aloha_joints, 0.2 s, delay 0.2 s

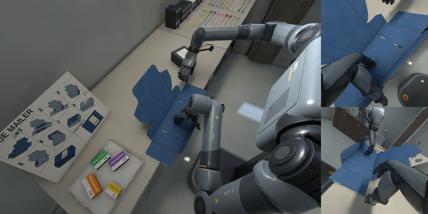R joints 25 62 -33 96 111 -70 -70, 498 -229 876, -6 19 -98, 3 98 19, 68, tips 17 5 124, 27 89 124, 6 90 125, -16 88 121. L joints 13 30 -57 125 14 -96 58, 362 37 838, -35 7 -93, -92 15 36, 96, tips 17 12 122, 29 -101 125, 6 -103 124, -18 -103 122. Torso joints 695. Base. Camera 269 418 1565, 31 -45 -84, -85 -52 -4
[0.229, 0.526, -1.003, 2.184, 0.238, -1.679, 1.011, 1.00, 0.017, 0.012, 0.122, 0.029, -0.101, 0.125, 0.006, -0.103, 0.124, -0.018, -0.103, 0.122, 0.442, 1.078, -0.569, 1.671, 1.945, -1.218, -1.220, 0.70, 0.017, 0.005, 0.124, 0.027, 0.089, 0.124, 0.006, 0.090, 0.125, -0.016, 0.088, 0.121, 0.695, 0.000, 0.000, 0.000]

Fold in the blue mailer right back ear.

[0.230, 0.516, -0.996, 2.146, 0.287, -1.674, 0.993, 0.85, 0.017, 0.005, 0.124, 0.029, -0.099, 0.126, 0.006, -0.102, 0.125, -0.017, -0.097, 0.122, 0.734, 0.766, -0.721, 1.185, 1.843, -1.390, -1.240, 0.64, 0.017, 0.007, 0.124, 0.027, 0.085, 0.125, 0.006, 0.088, 0.124, -0.016, 0.086, 0.121, 0.695, 0.000, 0.000, 0.000]
